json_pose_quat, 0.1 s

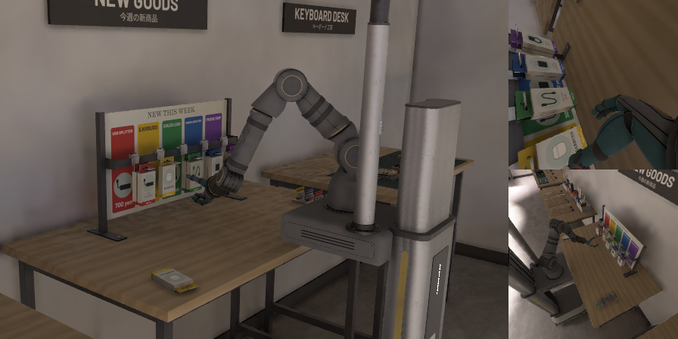R 521 157 144, 100 0 9, 8 -50 -86, 70, tips 12 -2 105, 18 81 105, 3 80 105. Base. Camera -687 1516 622, 57 -79 -22, -81 -59 3
{"arm": {"position": [0.521, 0.157, 0.144], "rotation": [0.369, -0.582, 0.338, -0.641], "gripper": 0.070, "thumb": [0.012, -0.002, 0.105], "index": [0.018, 0.081, 0.105], "middle": [0.003, 0.080, 0.105]}, "base": [0.000, 0.000, 0.000]}

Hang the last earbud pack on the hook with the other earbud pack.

{"arm": {"position": [0.509, 0.194, 0.137], "rotation": [0.439, -0.508, 0.448, -0.590], "middle": [0.003, 0.079, 0.105]}}
